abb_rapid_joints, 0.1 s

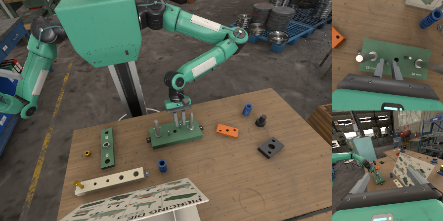R joints 27 38 16 122 -74 81 -24, 500 -273 418, 37 91 -16, 93 -38 2, 110. L joints 58 60 -81 128 -134 78 71, 491 252 65, 37 0 -93, 0 -100 0, 22. Torso joints 699. Base. Camera 963 132 697, -67 9 -74, 21 97 -8
T_ROB_R: MoveAbsJ [26.8,37.7,16.3,121.8,-74.4,80.9,-24.4], vmax, fine, tool0;
T_ROB_R: g_MoveTo 110.0;
T_ROB_L: MoveAbsJ [58.4,60.0,-80.6,128.4,-134.0,77.7,71.0], vmax, fine, tool0;
T_ROB_L: g_MoveTo 22.5;
Set_torso [698.7];
Set_base [0.0,0.0,0.0];

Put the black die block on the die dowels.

T_ROB_R: MoveAbsJ [26.7,37.7,16.3,121.8,-74.3,80.9,-24.4], vmax, fine, tool0;
T_ROB_L: MoveAbsJ [61.3,60.8,-78.1,130.5,-129.5,81.0,70.3], vmax, fine, tool0;
Set_base [0.0,0.1,0.0];
